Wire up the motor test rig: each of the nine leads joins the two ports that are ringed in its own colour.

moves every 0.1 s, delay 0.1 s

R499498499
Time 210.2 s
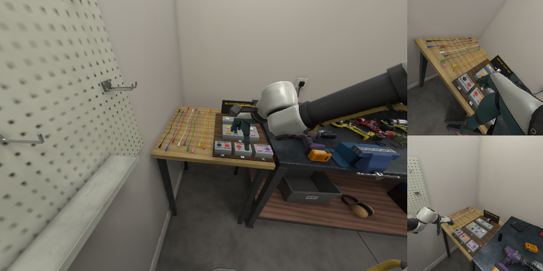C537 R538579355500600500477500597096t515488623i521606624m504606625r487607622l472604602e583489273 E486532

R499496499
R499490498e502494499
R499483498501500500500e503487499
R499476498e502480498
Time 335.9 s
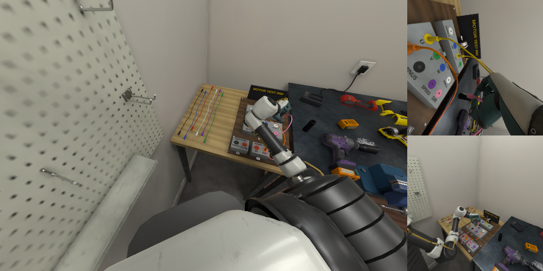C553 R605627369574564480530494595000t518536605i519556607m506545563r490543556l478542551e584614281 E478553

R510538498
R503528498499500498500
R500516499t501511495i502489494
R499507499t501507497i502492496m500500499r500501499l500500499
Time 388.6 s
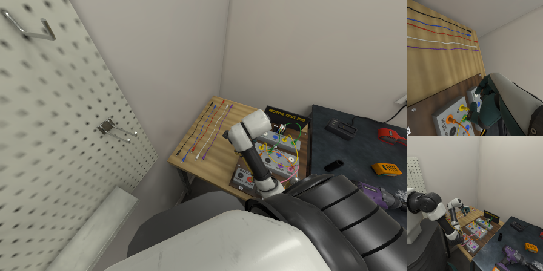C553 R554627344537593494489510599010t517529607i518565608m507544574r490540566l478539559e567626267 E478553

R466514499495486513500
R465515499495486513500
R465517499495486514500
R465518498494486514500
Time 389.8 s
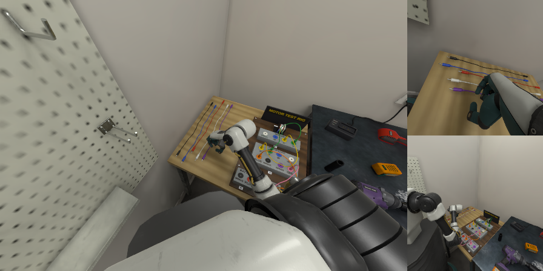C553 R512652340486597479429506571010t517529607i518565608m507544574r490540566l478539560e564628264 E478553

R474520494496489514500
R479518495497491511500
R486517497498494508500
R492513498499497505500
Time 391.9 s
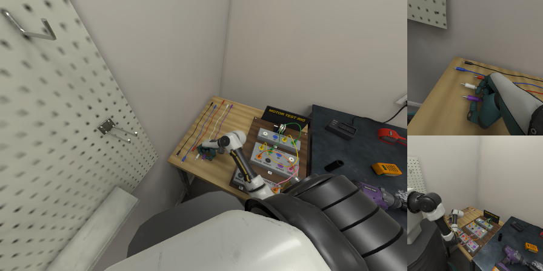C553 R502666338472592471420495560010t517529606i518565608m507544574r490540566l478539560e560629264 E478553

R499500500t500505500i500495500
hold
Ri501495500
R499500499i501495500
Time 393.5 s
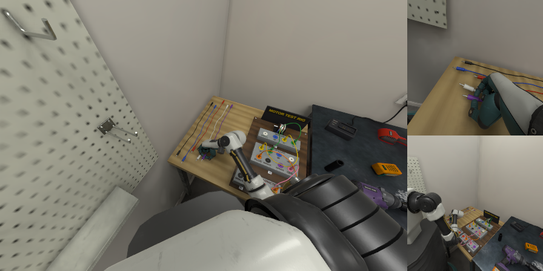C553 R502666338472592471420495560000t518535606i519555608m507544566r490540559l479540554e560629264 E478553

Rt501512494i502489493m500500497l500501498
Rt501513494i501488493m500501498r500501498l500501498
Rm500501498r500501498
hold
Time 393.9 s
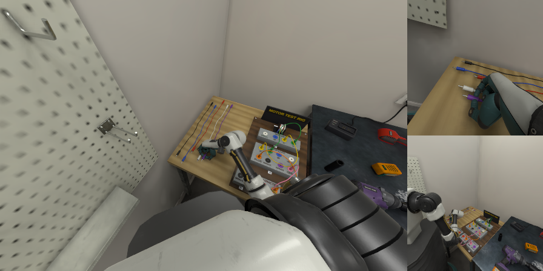C553 R502666338472592471420495560000t518535606i519555608m507544564r490541557l478541552e560629264 E478553

hold
hold
R502490501501501498500t502515492i502486491r499501500
R507479503502502495500t502517490i503484489
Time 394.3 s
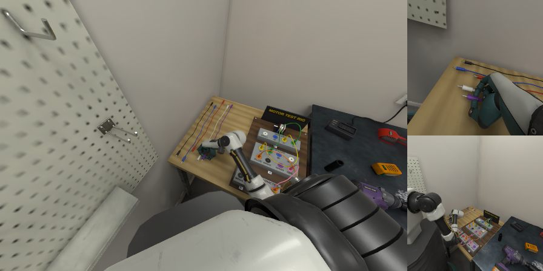C553 R502666338473592471420495560000t518535606i520555608m507545563r490542556l478541551e560629264 E478553

R514472505504505491500t502515491i503485490
R520471507505508488500t502513493i503487492r500501499
R524471508505510487500t502515492i503486491
R527472509506510486500t502516491i504484490
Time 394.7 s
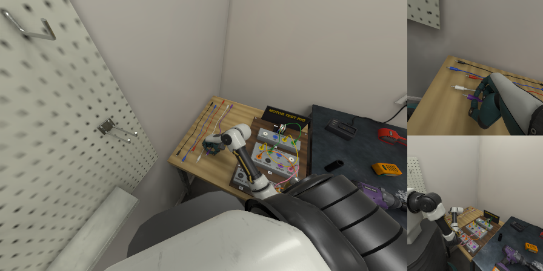C553 R509655341483596478425502567000t518535606i519555608m507545563r490543556l478541551e563628264 E478553

R528473508506511485500t502517490i504484489
R529472507507511485500
R529472507507511485500
R530473506507511485500
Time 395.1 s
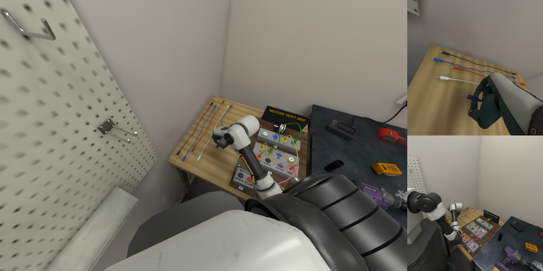C553 R523644344501599489438510578000t518535606i519555608m507545563r490543556l478541551e566627265 E478553

R531473505507512486500
R532473505507512486500
R532475504507512486500
R532476503507512486500
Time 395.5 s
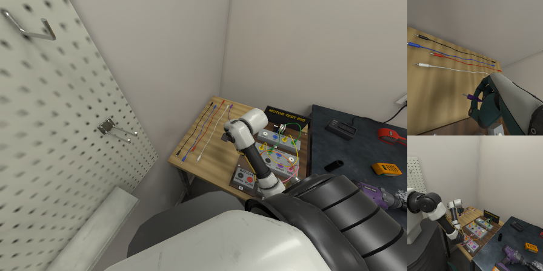C553 R537633347520598497455512589000t518535606i519555608m507545563r490543556l478541551e568626268 E478553

R533477501507512485500
R533478500506512485500
R534481498506512485500
R534484496506512486500
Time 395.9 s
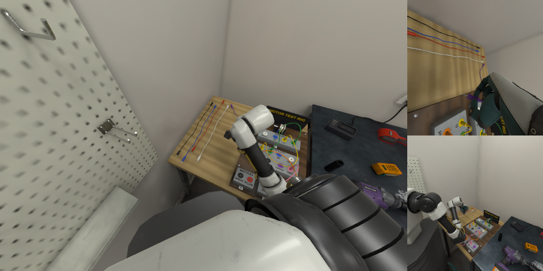C553 R554623347541591501476510597000t518535606i519555608m507545563r490543556l478541551e572624270 E478553

R534488492505512486500
R535490490505512485500
R534493487505512485500
R533495483505512485500
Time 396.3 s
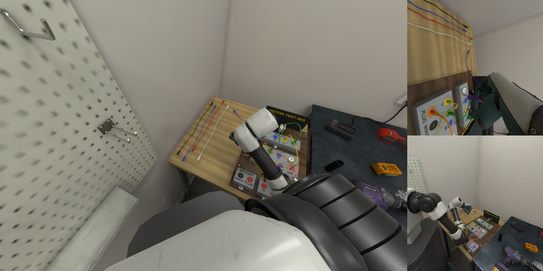C553 R570619343559581499495505600000t518535606i519555608m507545563r490543556l478541551e581620266 E478553

R533497479504513485500
R533500476504513485500
R532505473503512486500
R531512471502512487500
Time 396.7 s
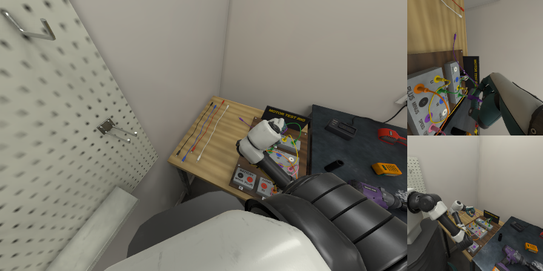C553 R583618334572569492512499599000t518535606i519555608m507545563r490543556l478541551e589616259 E478553

R529522472501511489500
R525531475501509492500
R520537481500506496500
R515539487500504499500
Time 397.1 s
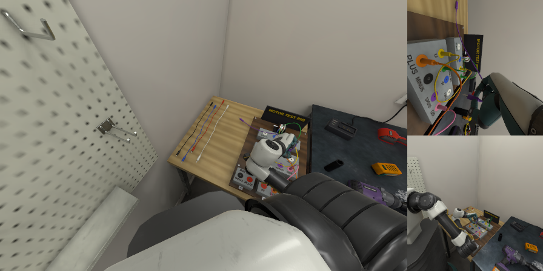C553 R595628323579559483525494597000t518535606i519555608m507545563r490543556l478541551e598607247 E478553

R508535493499502500500t501515492i503485490
R502527497t500511495i502489493l500501499
R498515500t500508496i502491495
R498507500
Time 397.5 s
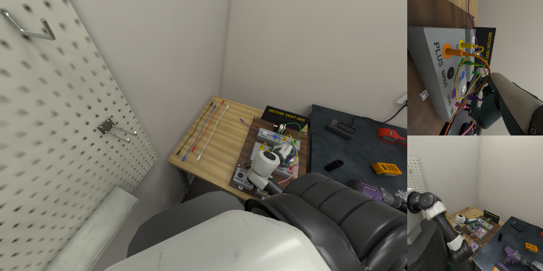C553 R599642320579558480528495596000t517535607i523555608m507545563r490543555l478542551e595609239 E478553

hold
R499500500
hold
hold
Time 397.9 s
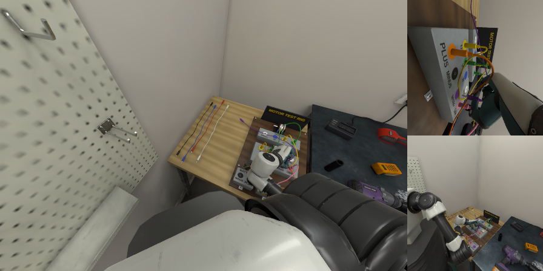C553 R599643320579558480528495596000t517535607i520555609m507545563r490543555l478542550e594609238 E478553

hold
hold
hold
R497499502
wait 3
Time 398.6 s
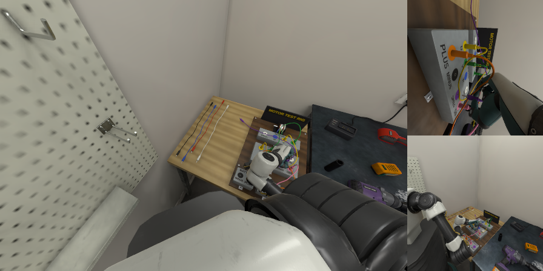C553 R599643320579559480528495596000t517535607i520555609m507545563r490543555l478542550e593610238 E478553

R497499500
R496501499
R497504499t502510495l501499501
R498507501
R500505505
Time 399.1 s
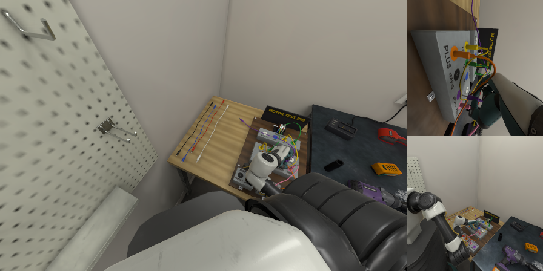C553 R598645320579559480528495596000t517535607i520556609m507545563r490543555l478542551e591612237 E478553

R503501509
R504498512
R503499511
R501499507
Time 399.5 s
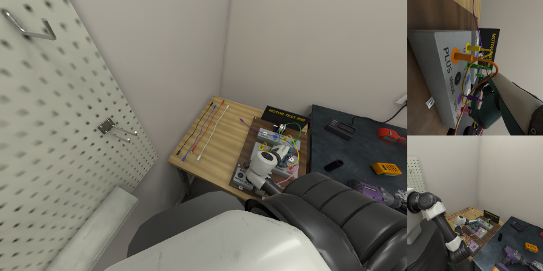C553 R600646323579559480528495596000t517535607i520555609m507545563r490543555l478542551e593611240 E478553

R499498502
R497497497
R496495494
R495494492
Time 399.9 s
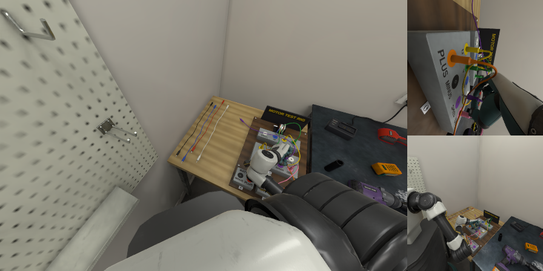C553 R600646323579559480528495596000t517535607i520556609m507545563r490543555l478542551e593611240 E478553

R495493492
R496495494
R497497498
hold
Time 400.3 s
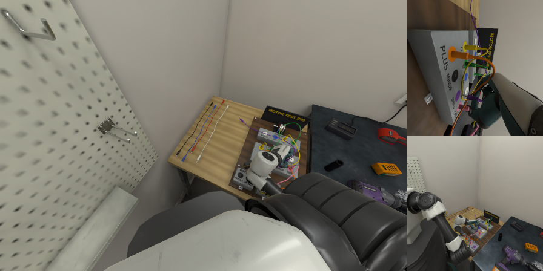C553 R599644320579559480528495596000t517535607i520556609m507545563r490543555l478542551e593611238 E478553

hold
hold
R498498500
hold
hold
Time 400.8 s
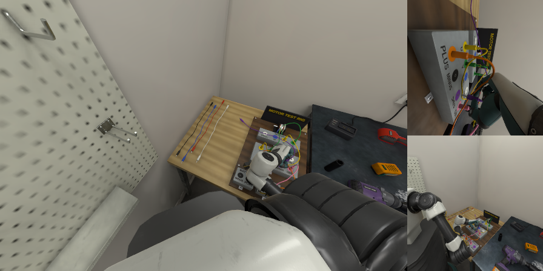C553 R599643320579559480528495596000t517535607i520556609m507545563r490543555l478542551e593611238 E478553

hold
R499501498505500499500
R500504495509500498500
R500505495507500498500
R499505499
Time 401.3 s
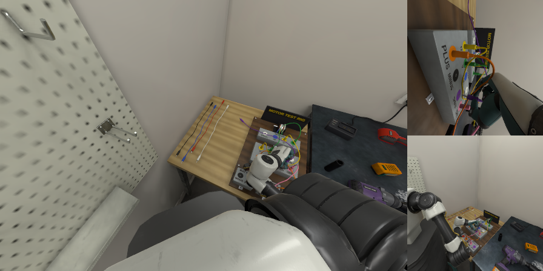C553 R599645319580559485528487595000t517535607i520556609m507545563r490543555l478542551e591611234 E478553

R498504501
R498503501
R498501501
R497500501
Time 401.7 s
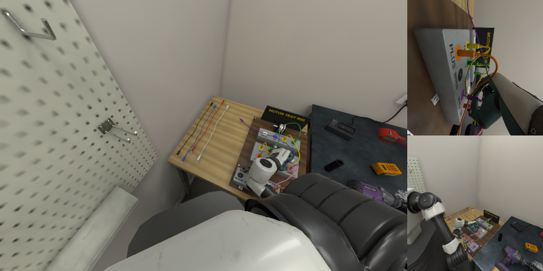C553 R599647319580558485528486595000t517535607i520556609m507545563r490543555l478542551e590612233 E478553

R495499501
R494499502
R493499502t501511494i501489493
R494499502t502513493i502487492
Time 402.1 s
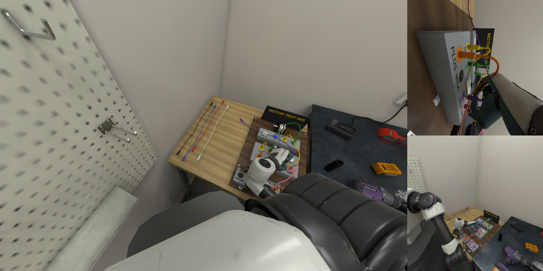C553 R597647320580558485528486595000t517535607i520556609m507545563r490543555l478542551e587614233 E478553

R495499501t502515491i501485490
Rt503517490i502483488
Rt504519489i504482488
R498499501t504519488i504481487
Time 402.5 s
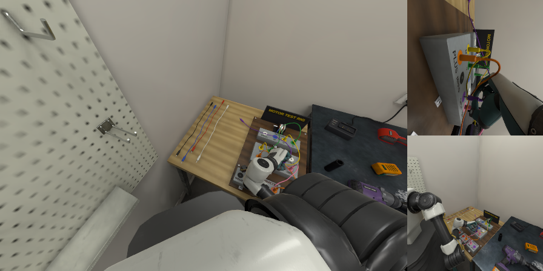C553 R596647320580558485528486595000t516535607i519555609m507545563r490543555l478542551e586614233 E478553

hold
Rt504518489i504483488
Rt504520488i504481486
hold
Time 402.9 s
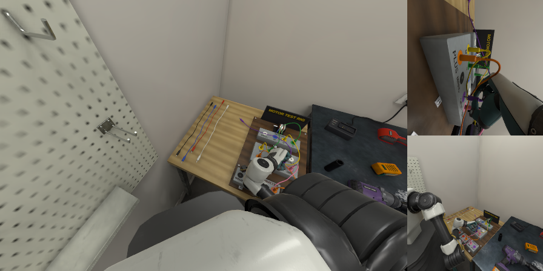C553 R597647320580558485528486595000t516535607i518555609m507545563r490543555l478542551e586614233 E478553

hold
hold
hold
hold
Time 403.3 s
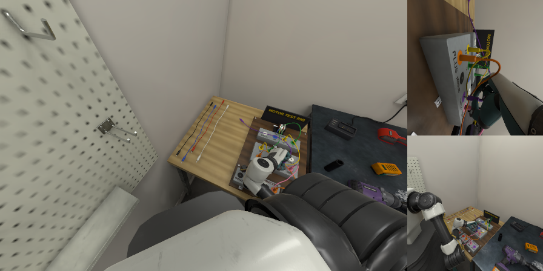C553 R597647320580558485528486595000t516535607i519555609m507545563r490543555l478542551e586614233 E478553

hold
hold
hold
hold
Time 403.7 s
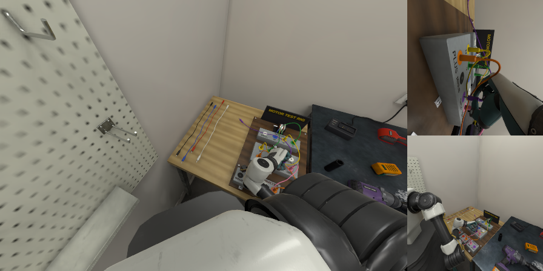C553 R597647320580558485528486595000t516535607i519555609m507545563r490543555l478542551e586614233 E478553

R498499500500501500500t505523485i505478483
R498500500500502500500t505525482i505476480
R497501501500503500500i506476480
R497502501500504500500t506526482
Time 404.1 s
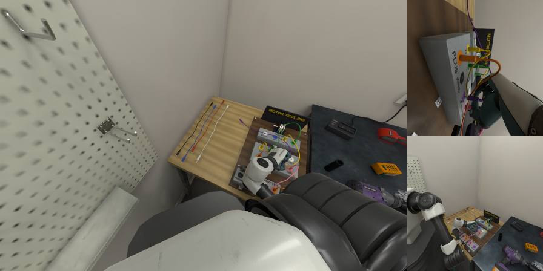C553 R596647320580558484529486595000t516536607i519555609m507545563r490543555l478542551e586615233 E478553

R498503500500505500500
R498503501500506500500
R498503501500506500500
R498504500500505500500
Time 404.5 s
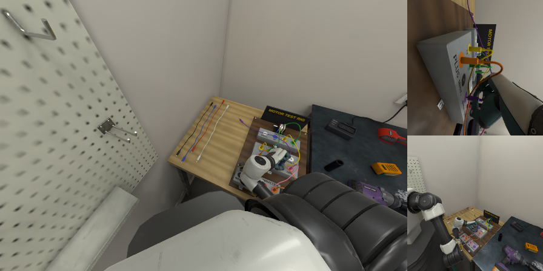C553 R596648320578558478537486592000t515536607i518556610m507545563r490543555l478542551e582618236 E478553

hold
R499502500499502500500
R499501500
hold
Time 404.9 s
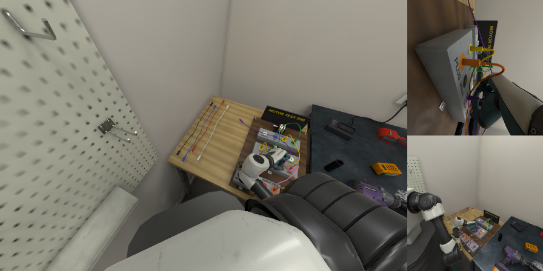C553 R596649319577558475540486591000t515536607i518556610m507545563r490543555l478542551e581619237 E478553

hold
hold
hold
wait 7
R498501500500498500500
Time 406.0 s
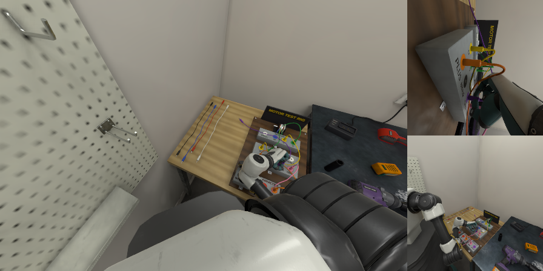C553 R596649319577558475540486591000t515536607i518556610m507545563r490543555l478542551e580619237 E478553

R498503500500495500500t506526481i506474479
R498505499500491500500
R498507499500487500500
R498506499499486500500i507474478
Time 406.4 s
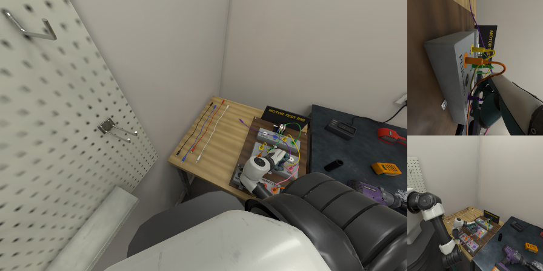C553 R596650320580558485529485595000t514537607i518556610m507545563r490543555l478542551e583616233 E478553

R499505498499487501500
R499505499499491501500
R500505499499495500500
hold
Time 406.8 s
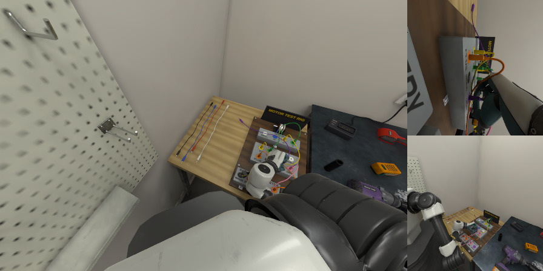C553 R596650320581558495516485598000t514538606i518557610m507545563r490543555l478542551e588612229 E478553

hold
hold
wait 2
R500505500499502501500
R500506500498504501500
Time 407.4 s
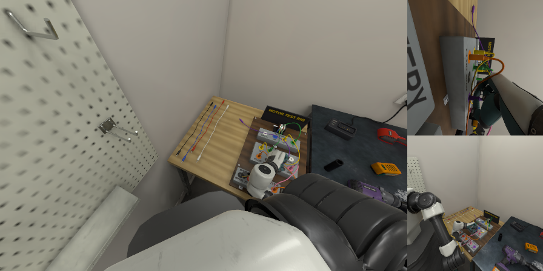C553 R596650320581558496516485598000t514538606i518557610m507545563r490543555l478542551e589611229 E478553

R500506501498509500500
R500506501498512500500
R500506501499514500500
R500506501499514500500
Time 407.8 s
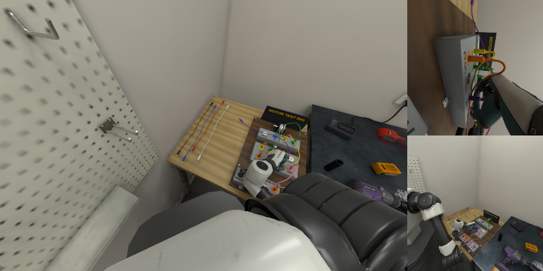C553 R597650321580558484528486595000t513537606i518557610m507545563r490543555l478542551e583617235 E478553

R500506500499510500500
hold
R500505499499502500500
hold
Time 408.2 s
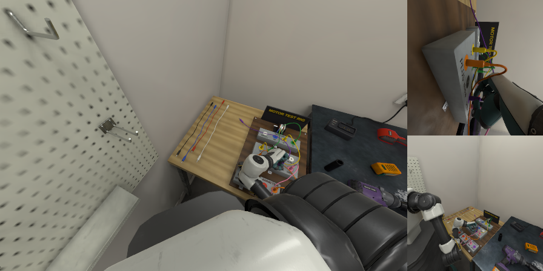C553 R597650320578558476539486591000t512537607i518557610m507545563r490543555l478542551e581619237 E478553

hold
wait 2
R500502500t508523483i506476480m500500501r500500501
R500499500t507512494i503487490m500499505r500498504l501498502
R500498500t505498499i500502496m500498508r500498507l501498505
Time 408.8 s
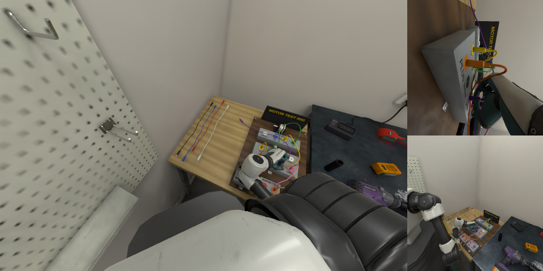C553 R596650320577558475539487591000t513537607i518556610m507545563r490543556l478541551e581619237 E478553

Rt505492500i499508498m500500506r500498508l501498507
Rt504492500i499509499m499500506l500499506
Rt502492501m499500505r500499503
Rt500498500m500500503r500500502
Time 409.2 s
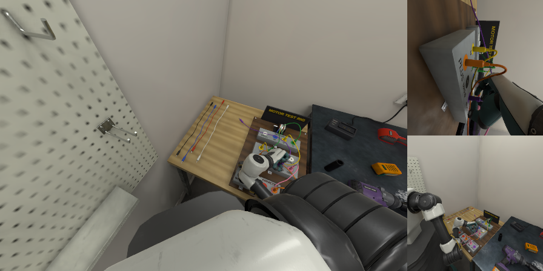C553 R596650319577558475540487591009t518530606i518564608m506543572r490540564l479539559e580619237 E478553

Ri499500500r500500502
Ri500499500r500500502
R499499500t500501500m500500501
Rr500500501
R500499500
hold
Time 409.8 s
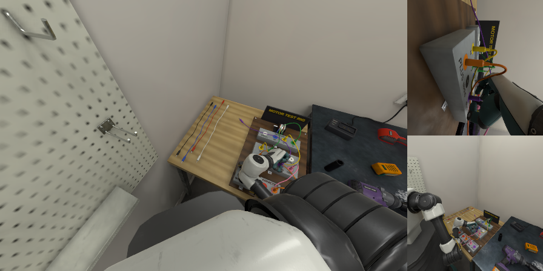C553 R596650319577558475540487591009t518529607i518565608m506543574r490540567l479539559e580619237 E478553

hold
R499499500
hold
R495492502501501501500
R489480506502501501500m499501500
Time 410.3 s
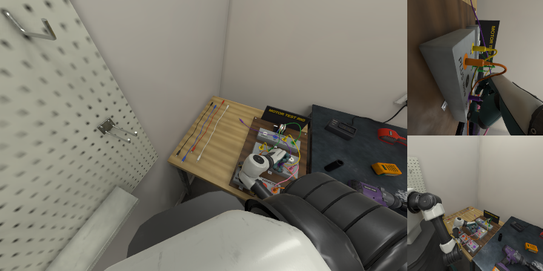C553 R597650319577558474540487591009t518529607i518565608m506543574r490540567l479539559e581619237 E478553

R484466511505502503500r500500499
R482457514509504505500
R482454519513505507500
R482458523515505509500m501499500
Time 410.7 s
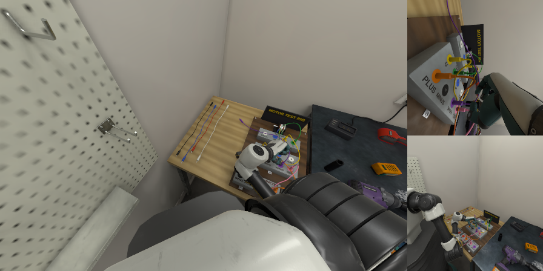C553 R589634325572567479546479586010t518530607i518565608m506544574r490540566l479539559e578622245 E478553

R481465529515505511500
R480473535515504512500
R480482540515503513500
R479490543514503513500
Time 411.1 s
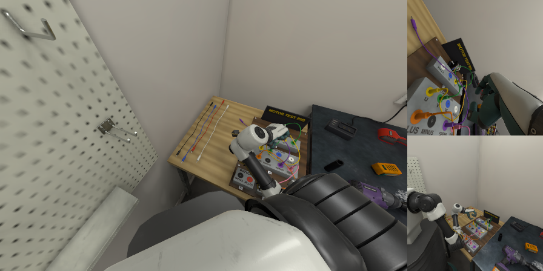C553 R581623340558581491555469577009t518530607i518565608m507543574r490540566l479539559e572625261 E478553

R479497546513503514500
R479501548513503515500
R480505549513503515500
R481508549513503515500
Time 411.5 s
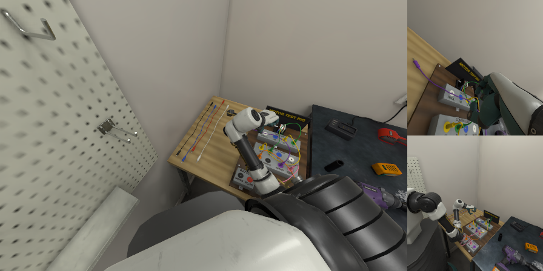C553 R573624360539592505566468569009t518530607i518565608m507543574r490540566l479539559e562626276 E478553

R482512549512504516500
R485517548511504516500
R488522546510504517500
R492528542509505517500
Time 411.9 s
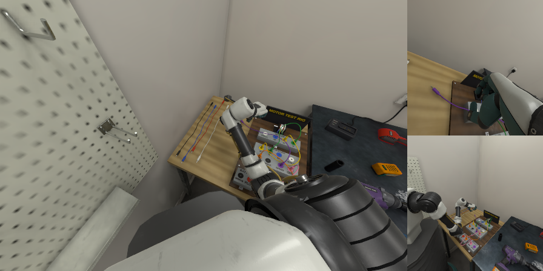C553 R566630379521596517575473561009t518530607i518565608m507543574r490540566l479539559e557624284 E478553

R496534537509505517500
R499540532509505517500
R502542527508506517500
R503543523507506517500
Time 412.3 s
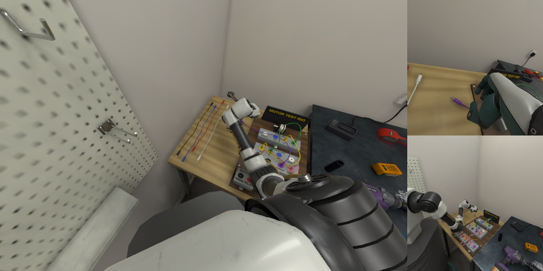C553 R564645395498596527584487552009t518530607i518565608m507543574r490540566l479539559e556622290 E478553

R503538516505504514500
R503530508504503509500
R502520503503502505500
R501511500
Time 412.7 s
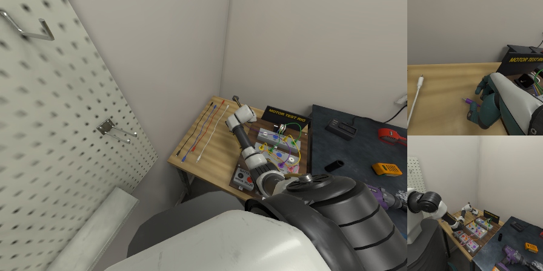C553 R565660401483592534589499546009t518530607i518565608m507543574r490540566l479539559e557620292 E478553

R500503499
R500500499500500500500
hold
hold
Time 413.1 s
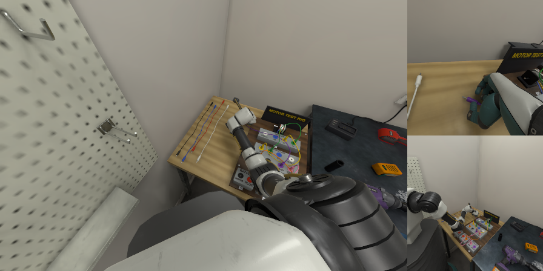C553 R565662402482592535589500546009t518530607i518565608m507543574r490540566l479539559e556621292 E478553

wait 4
R500497498
hold
hold
hold
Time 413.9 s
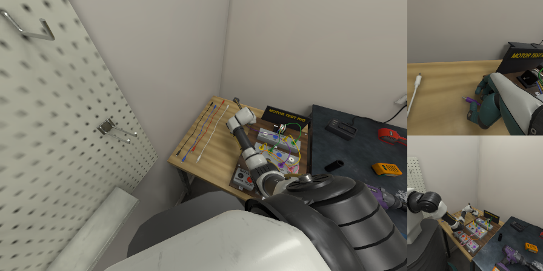C553 R565662402482592535589500546009t518530607i518565608m507543574r490540566l479539559e557621292 E478553

R498503498
R498507497500501500500
R499509497
R499506499
R499502499
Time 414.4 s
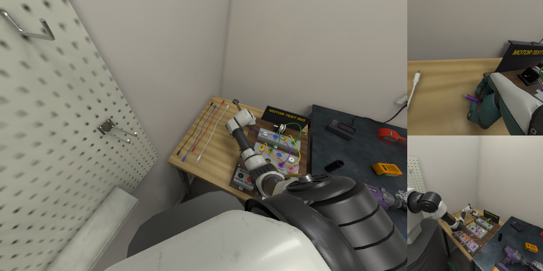C553 R565666401482592535589500545009t518530607i518565608m507543574r490540566l479539559e556621292 E478553

hold
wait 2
R500499499t499505500i500495500
R500500499
Ri501495500
